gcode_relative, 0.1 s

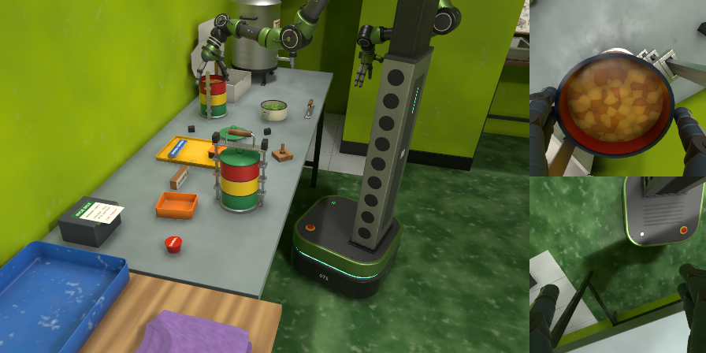R 147 -293 912, 0 0 -100, 0 100 0, 126, tips 0 -75 146, 12 74 147, -12 74 147. L 630 294 963, 0 0 -100, 34 94 1, 126, tips 0 72 146, 12 -72 147, -12 -72 147. Base. Camera -547 1665 1566, 46 -72 -52, -83 -56 3

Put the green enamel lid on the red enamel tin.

T2 G91 G1 X-0.1 Y-0.2 Z7.0 A0.0 B0.0 C0.0 S125.9
T2 M100 (middle) 0.0 -0.7 -1.0
